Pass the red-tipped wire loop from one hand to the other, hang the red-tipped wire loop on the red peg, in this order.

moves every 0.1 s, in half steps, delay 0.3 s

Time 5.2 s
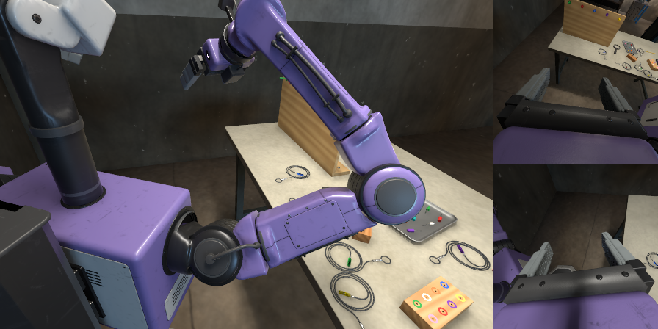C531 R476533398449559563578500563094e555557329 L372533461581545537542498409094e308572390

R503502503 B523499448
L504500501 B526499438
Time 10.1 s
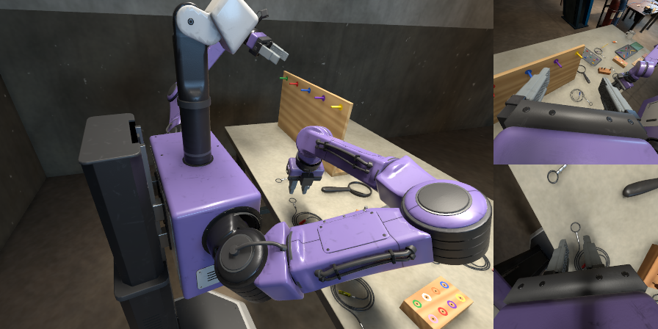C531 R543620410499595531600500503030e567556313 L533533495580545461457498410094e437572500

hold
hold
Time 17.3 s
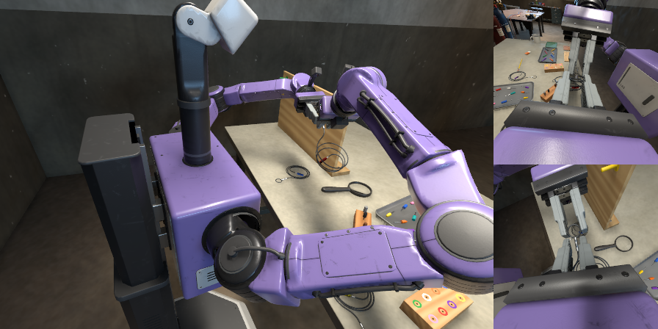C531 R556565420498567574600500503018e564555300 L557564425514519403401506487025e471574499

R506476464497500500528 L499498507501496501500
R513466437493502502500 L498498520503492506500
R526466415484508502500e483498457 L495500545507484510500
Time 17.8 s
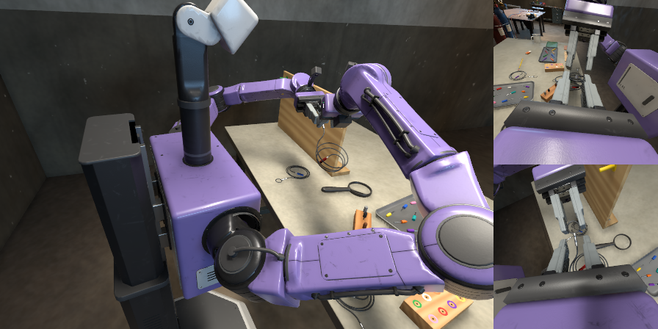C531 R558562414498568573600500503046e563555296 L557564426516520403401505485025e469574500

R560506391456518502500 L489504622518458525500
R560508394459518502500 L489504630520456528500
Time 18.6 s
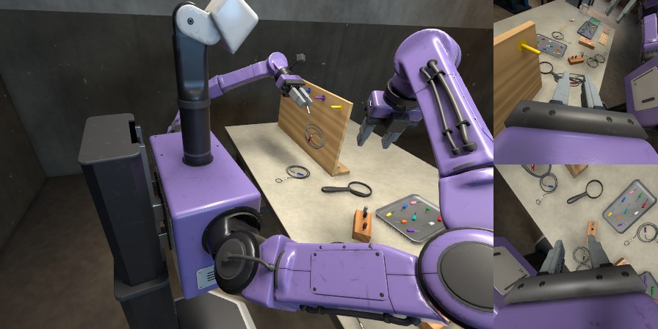C531 R575561379506591540599500484046e556551286 L553565469550549429424486437025e449572501

L487506629523450531500
R500500500 L486504628523450531500
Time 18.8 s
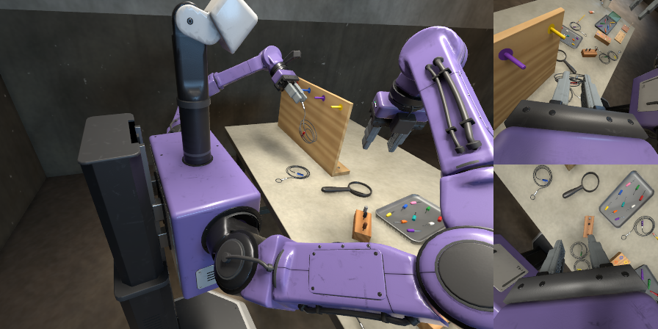C531 R576561378506592538599500483046e555551285 L551565482555559441437484424025e447571501

L486504625525450532500
L486502619525448532500
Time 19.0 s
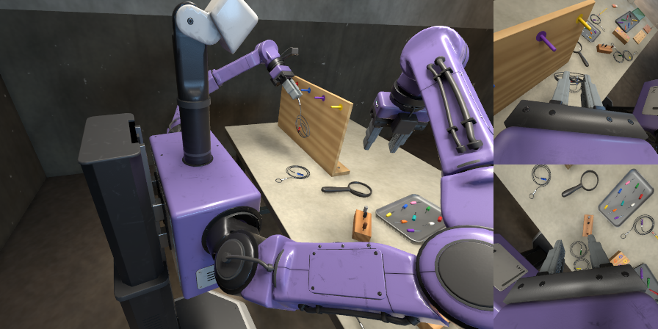C531 R576561377506592538599500483046e555551285 L550566491557566451448484416025e447570501

L486502613525448532500
L487502609523450531500
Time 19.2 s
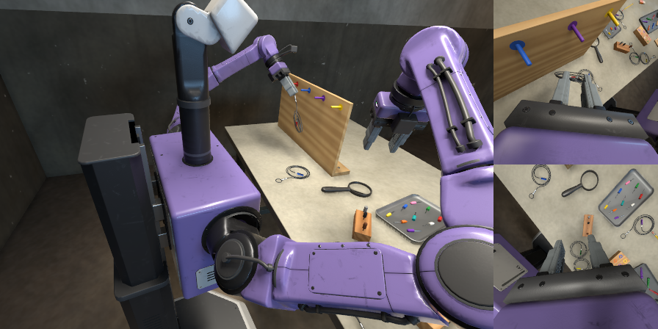C531 R576561378506592538598500483046e555551285 L549566503557574465463485408025e448568500

L488502605523450531500
L488500596523452531500
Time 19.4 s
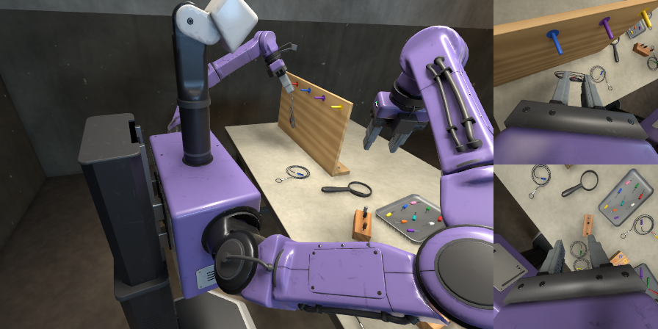C531 R576561378506592537598500483046e555551286 L548567515553582481481489402025e450564499

L489498587523454528500
L493498568519462524500
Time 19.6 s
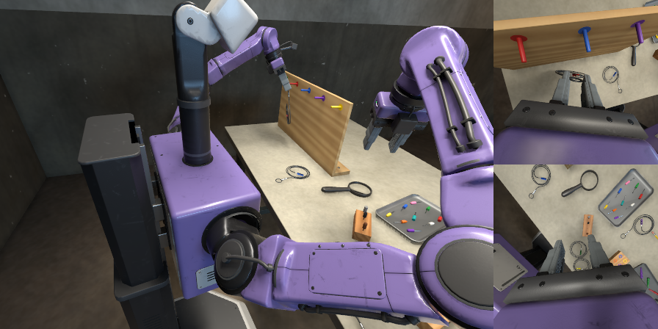C531 R576561377507592538598500483046e555551286 L546567525547588494498495400025e453560498

L500498547515474517500
L502500527509484511500
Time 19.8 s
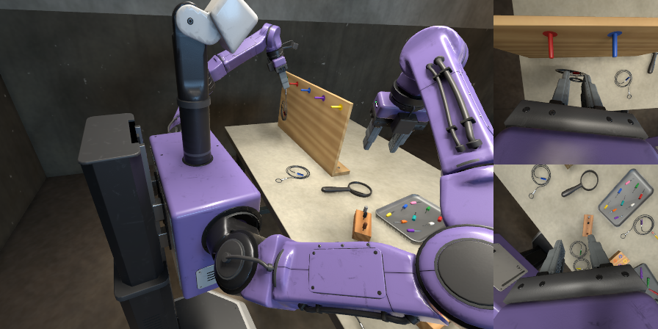C531 R576561378507592537598500483046e555551286 L545567534538592507513502401025e457556495

hold
L500498503
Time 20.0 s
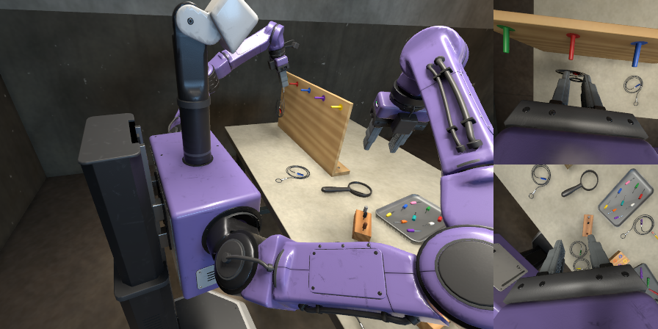C531 R576561377506592537598500483046e555551286 L544567540530594517525509404025e462553493

hold
hold
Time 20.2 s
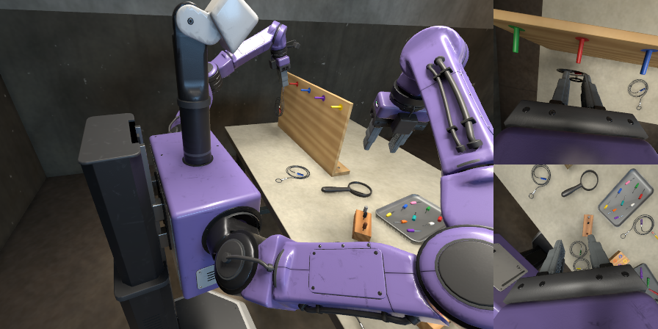C531 R576561378506592537599500483046e555551286 L544567543526594520529512405025e465552492

hold
hold
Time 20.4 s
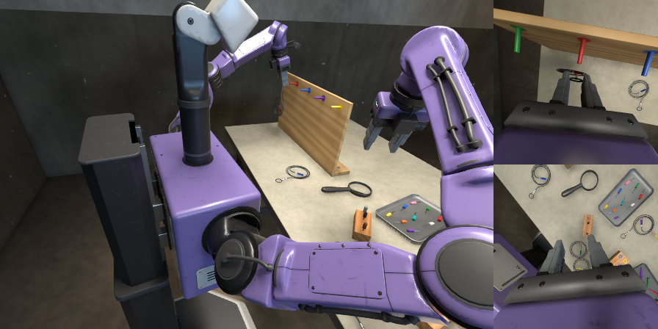C531 R576561378506592537599500483046e555551286 L544567543526594521529513405025e466552492

L504500501
L510502501
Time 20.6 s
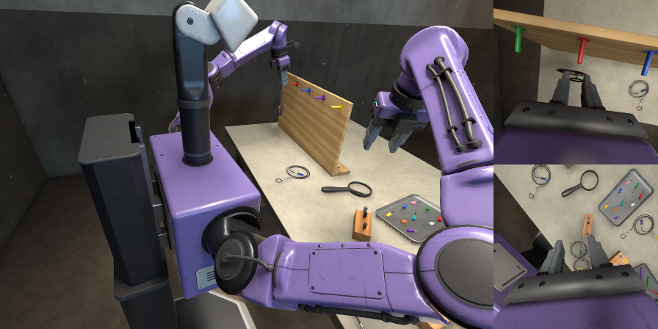C531 R576561378506592537599500483046e555551286 L544567543526594521529513405025e466551492

L518502504501502499500
L527504506
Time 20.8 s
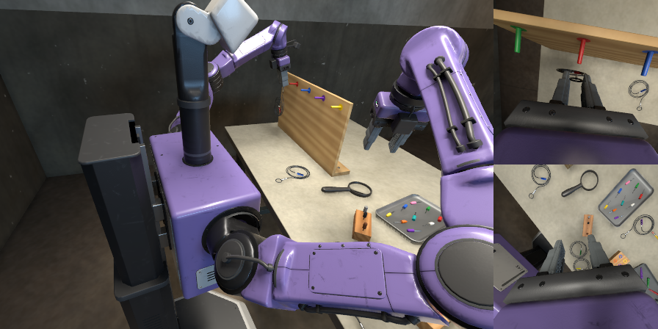C531 R576561378506592537599500483046e555551286 L545567543526594520529513405025e466551491

L537504510500502497500
L540504513
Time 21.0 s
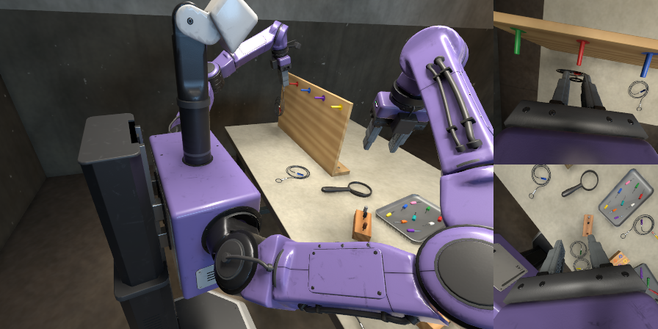C531 R576561378506592537599500483046e555551286 L546567543526594521529513405025e468551491

L540504513
L534506511
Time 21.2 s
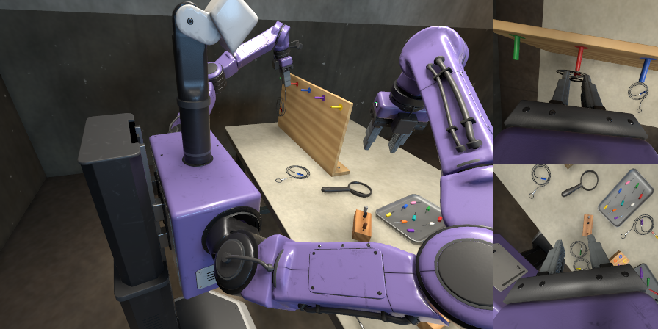C531 R576561378506592537599500483046e555551286 L549567544527594520528512405025e472552490

L524506507
L513506504
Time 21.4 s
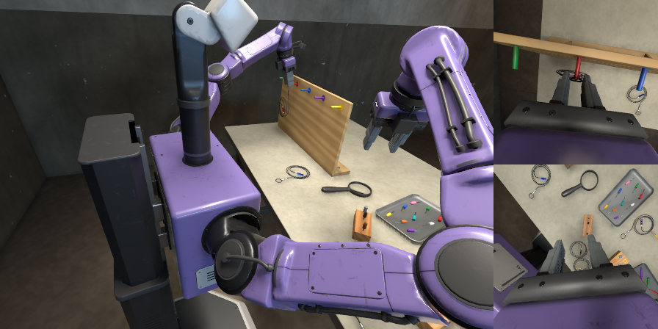C531 R576561378506592537598500483046e555551286 L553568545527594520528512405025e478552488

hold
hold
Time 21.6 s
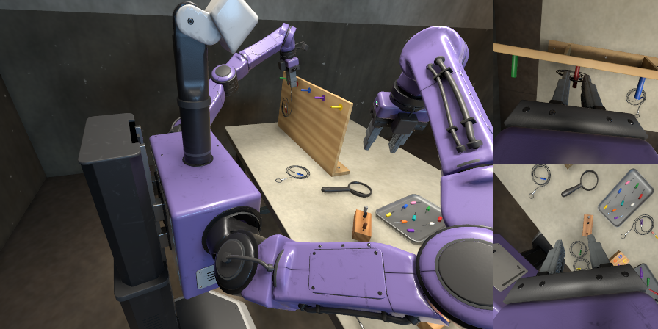C531 R576561377506592537598500483046e555551286 L555569546527594520528512405025e481552487

hold
hold
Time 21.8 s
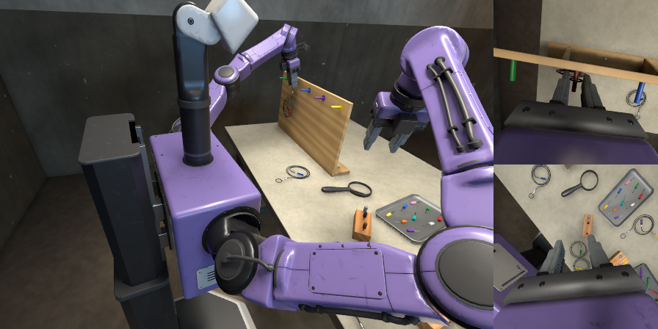C531 R576561378506592537599500483046e555551286 L556569546527594520528512405025e483553486

hold
L500500500500500500523
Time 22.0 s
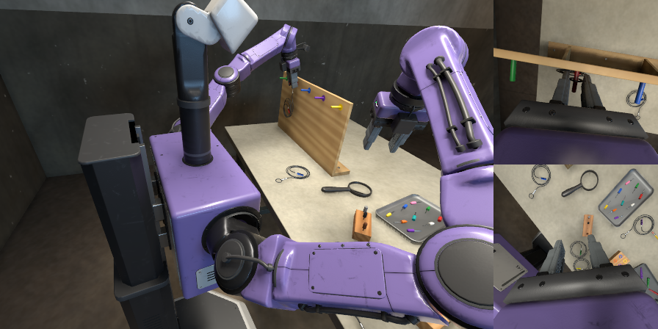C531 R576561378506592537599500483046e555551286 L556569546527594520528512405025e483553486

hold
hold
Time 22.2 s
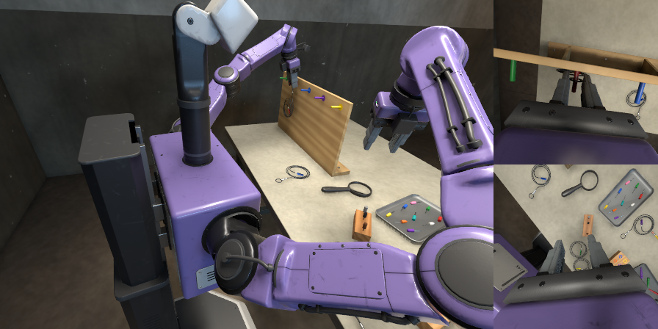C531 R576561377506592538599500483046e555551286 L556569546527594520528512405025e483553486

hold
L499498499
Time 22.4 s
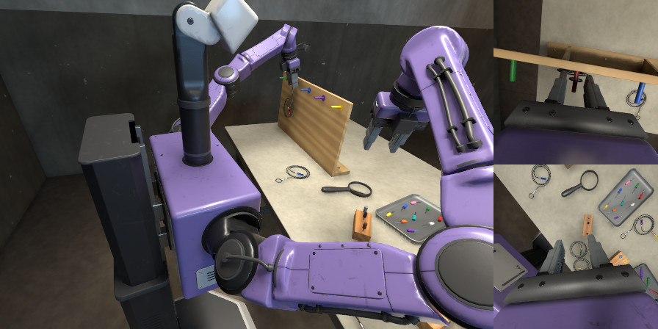C531 R576561378506592537599500483046e555551286 L556569546527594520528512405048e483553486

L494488497
L487474493
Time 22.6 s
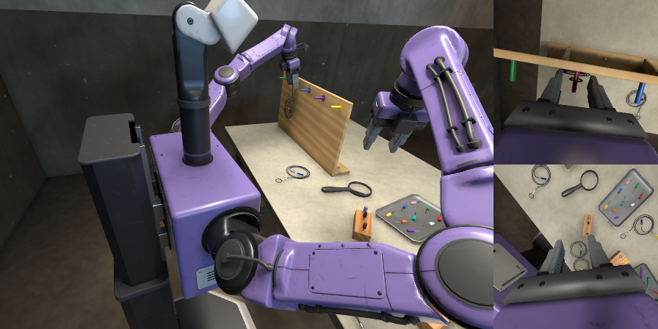C531 R576561378506592537599500483046e555551286 L556569546527594520528512405048e483553486

L471454484
L451442476
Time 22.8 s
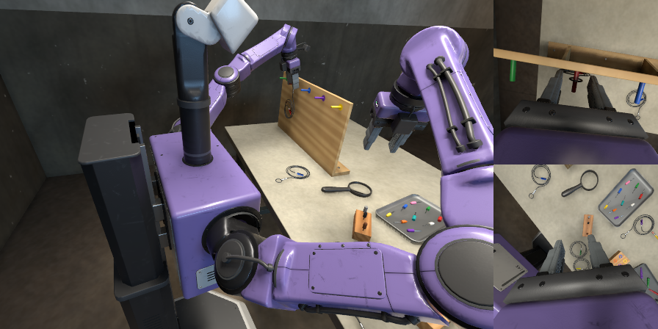C531 R576561378506592537599500483046e555551286 L556569546527594520528512405048e483553486

L420444468
L400456463
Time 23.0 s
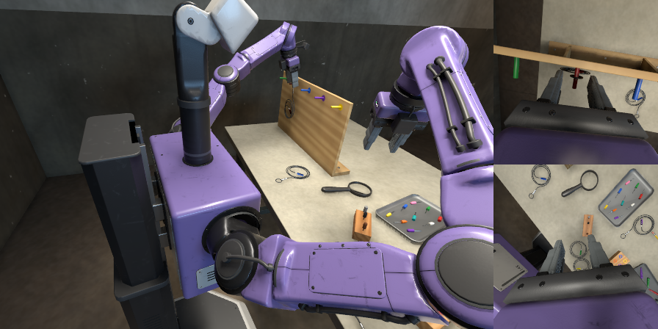C531 R576561378506592537599500483046e555551286 L554565545527594520528512405048e482551485

L400470463
L414480468
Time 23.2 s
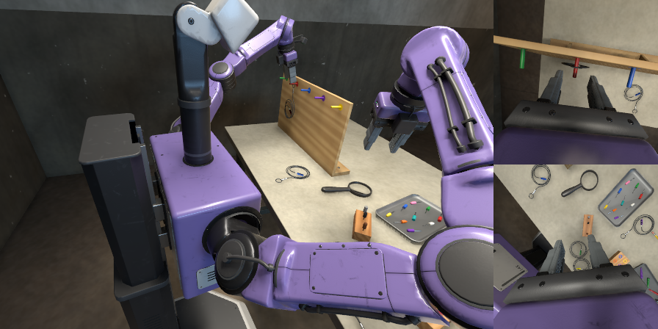C531 R577561377506592538599500483046e555551286 L550560543528594521528513405048e479549486

L442488477
L466492484
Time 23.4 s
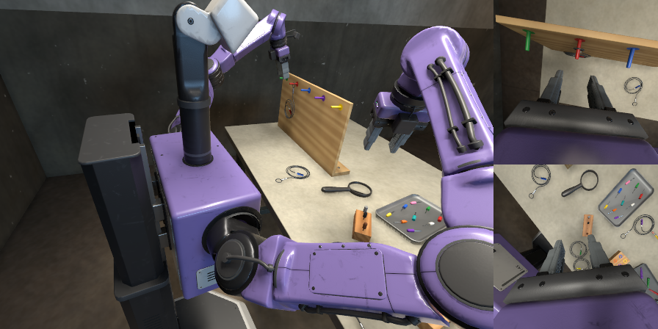C531 R576561378506592538599500483046e555551286 L538556539528594521528513405048e461547490

hold
L494500497
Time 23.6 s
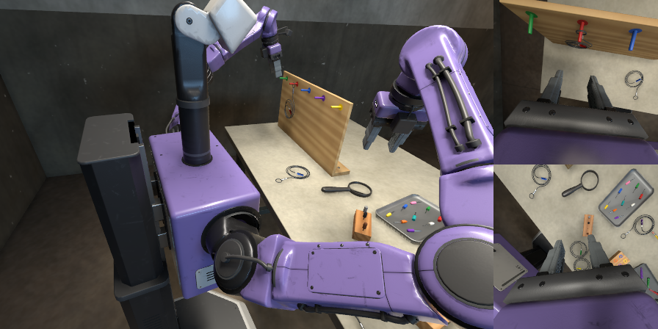C531 R576561378506592538599500483046e555551286 L531554536528594521528513405048e454548491

hold
hold
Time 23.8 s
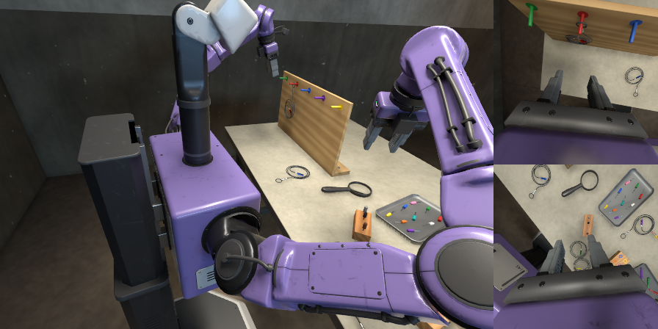C531 R576561377506592538599500483046e555551286 L530554535528594521528513405048e453548491

hold
hold
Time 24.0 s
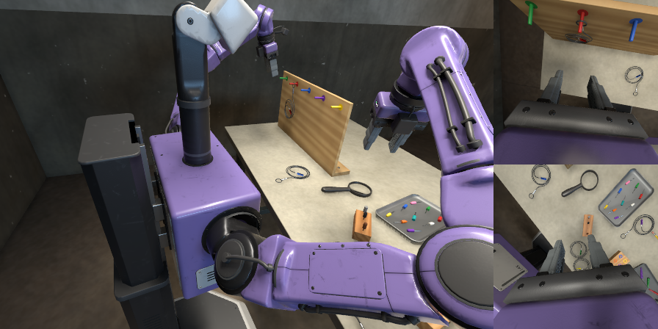C531 R576561378506592538599500483046e555551286 L530554535528594520528512405048e452548491

hold
hold
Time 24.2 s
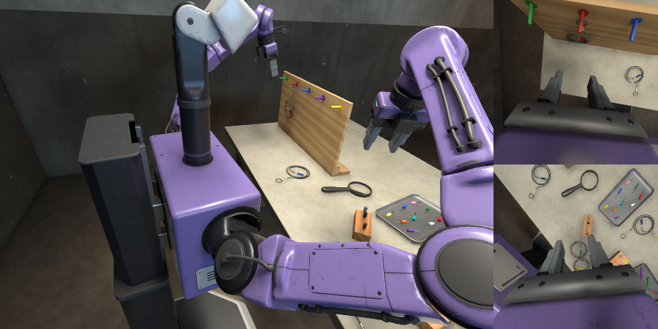C531 R576561378506592537599500483046e555551286 L530554535528594520528512405048e452548491

hold
hold
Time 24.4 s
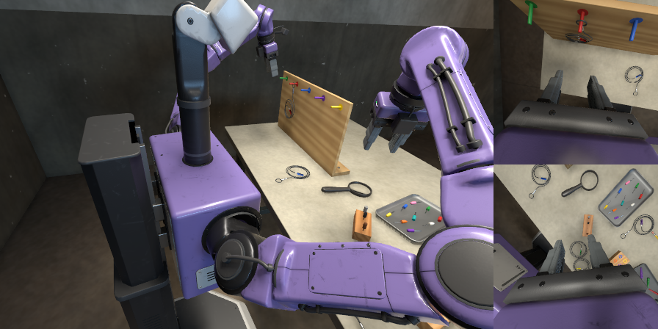C531 R576561377506592538599500483046e555551286 L530554535527594520528512405048e452548491

hold
hold
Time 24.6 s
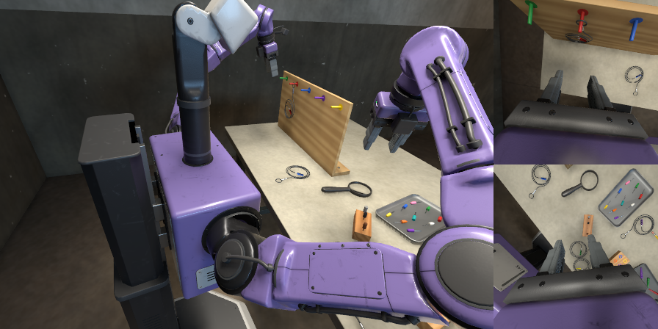C531 R576561378506592537599500483046e555551286 L530554535527594520528512405048e452548491

done
